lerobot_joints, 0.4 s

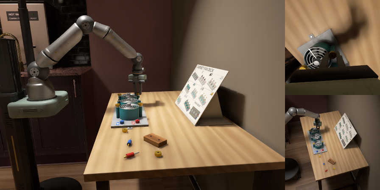R joints 0 43 14 87 -12 51 -49, 617 97 92, 0 1 -100, 92 -40 0, 23. Torso joints 533. Camera 559 -1179 374, 7 97 -23, 100 -7 -2
{"j1.pos": -0.2, "j2.pos": 43.3, "j3.pos": 13.7, "j4.pos": 87.5, "j5.pos": -11.6, "j6.pos": 50.5, "j7.pos": -48.8, "grip.pos": 21, "t1.pos": 532.8}

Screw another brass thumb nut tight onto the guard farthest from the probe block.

{"j1.pos": -8.3, "j2.pos": 42.9, "j3.pos": 1.6, "j4.pos": 86.9, "j5.pos": -1.0, "j6.pos": 50.1, "j7.pos": -6.1, "grip.pos": 0, "t1.pos": 532.8}
